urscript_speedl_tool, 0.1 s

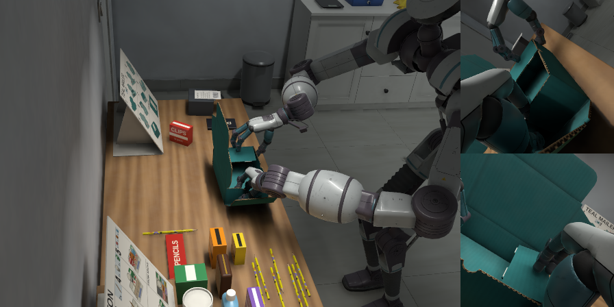R 136 1069 1609, -38 92 -7, -90 -38 -19, 67, tips 22 14 153, 30 96 155, 6 106 154. L 115 1118 1385, -41 90 13, 16 21 -96, 0, tips 18 -50 152, 28 -70 156, 6 -70 155. Base. Camera 1147, 4 56 83, 100 -7 0

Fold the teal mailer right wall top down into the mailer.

speedl(in_tool([-0.008, -0.010, -0.006, 0.05, 0.03, -0.03]), a=5) # right
rq_move(97) # right
set_thumb([0.000, 0.000, 0.000]) # right
set_index([0.000, 0.000, 0.000]) # right
set_middle([0.000, 0.010, -0.004]) # right
speedl(in_tool([0.002, -0.007, -0.054, 0.00, 0.00, 0.00]), a=5) # left
rq_move(254) # left
set_thumb([0.000, 0.000, 0.000]) # left
set_index([0.007, -0.016, -0.004]) # left
set_middle([-0.001, -0.010, -0.004]) # left
set_base([0.000, 0.000, 0.00])
